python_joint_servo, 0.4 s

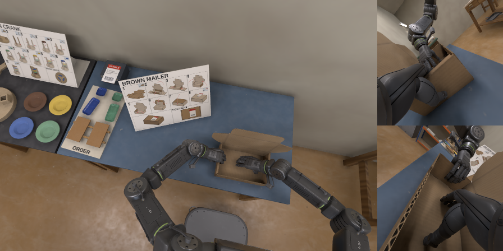R joints 42 34 -73 95 65 -46 -25, 436 -26 13, 1 2 -100, 24 97 3, 81, tips 13 -8 103, 18 89 104, 3 90 105, -11 90 102, -24 88 86. L joints 31 45 -56 90 105 -52 -77, 437 122 29, 1 -28 -96, -3 96 -28, 8, tips 13 -30 103, 17 -50 104, 3 -51 104, -10 -53 101, -23 -55 91. Torso joints 784. Base. Camera 191 230 1098, 35 7 -93, 21 -98 1
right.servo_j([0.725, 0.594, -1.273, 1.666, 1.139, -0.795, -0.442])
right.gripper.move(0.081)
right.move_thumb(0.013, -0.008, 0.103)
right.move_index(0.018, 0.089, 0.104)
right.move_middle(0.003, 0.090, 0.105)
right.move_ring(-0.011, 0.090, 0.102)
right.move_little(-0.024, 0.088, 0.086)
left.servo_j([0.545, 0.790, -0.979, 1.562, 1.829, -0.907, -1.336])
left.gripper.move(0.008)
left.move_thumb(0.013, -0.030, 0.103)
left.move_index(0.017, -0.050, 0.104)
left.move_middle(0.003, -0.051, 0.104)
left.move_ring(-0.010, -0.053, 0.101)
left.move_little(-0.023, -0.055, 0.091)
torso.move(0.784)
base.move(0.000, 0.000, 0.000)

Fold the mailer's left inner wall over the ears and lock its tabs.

right.servo_j([0.726, 0.576, -1.283, 1.635, 1.135, -0.807, -0.444])
right.move_thumb(0.013, -0.006, 0.103)
right.move_middle(0.002, 0.088, 0.107)
right.move_little(-0.024, 0.087, 0.086)
left.servo_j([0.573, 0.772, -1.018, 1.548, 1.759, -0.901, -1.270])
left.gripper.move(0.000)
left.move_thumb(0.015, -0.046, 0.097)
left.move_index(0.017, -0.045, 0.102)
left.move_middle(0.004, -0.049, 0.103)
left.move_ring(-0.011, -0.053, 0.101)
left.move_little(-0.023, -0.051, 0.091)
torso.move(0.783)
